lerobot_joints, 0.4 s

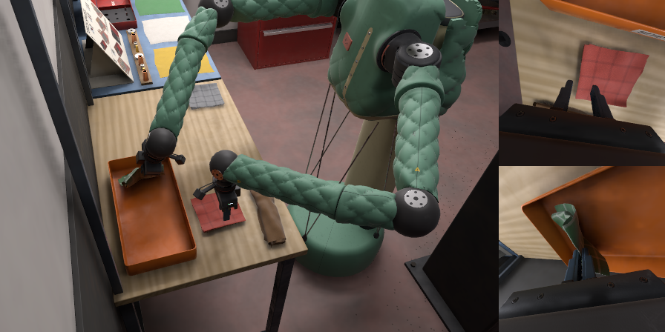R joints 98 -6 -124 61 -92 79 -109, 939 139 950, 28 -41 -87, 11 91 -39, 4. L joints 80 62 -92 108 82 -81 -132, 728 368 932, 0 -1 -100, 0 -100 1, 34. Torso joints 734. Base. Camera 966 1176 2011, -25 -65 -72, -95 31 5
{"right_j1.pos": 98.2, "right_j2.pos": -5.8, "right_j3.pos": -123.8, "right_j4.pos": 61.2, "right_j5.pos": -91.6, "right_j6.pos": 78.9, "right_j7.pos": -109.3, "right_grip.pos": 4, "left_j1.pos": 79.8, "left_j2.pos": 61.6, "left_j3.pos": -91.9, "left_j4.pos": 108.2, "left_j5.pos": 81.6, "left_j6.pos": -80.9, "left_j7.pos": -132.4, "left_grip.pos": 31, "t1.pos": 733.6, "forward.pos": 0.0, "left.pos": 0.0, "turn_left.pos": 0.0}

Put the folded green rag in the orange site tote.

{"right_j1.pos": 96.6, "right_j2.pos": -8.1, "right_j3.pos": -124.1, "right_j4.pos": 58.1, "right_j5.pos": -92.2, "right_j6.pos": 79.9, "right_j7.pos": -110.1, "right_grip.pos": 0, "left_j1.pos": 79.8, "left_j2.pos": 61.6, "left_j3.pos": -91.8, "left_j4.pos": 108.2, "left_j5.pos": 81.6, "left_j6.pos": -80.9, "left_j7.pos": -132.4, "left_grip.pos": 31, "t1.pos": 733.1, "forward.pos": 0.0, "left.pos": 0.0, "turn_left.pos": 0.0}
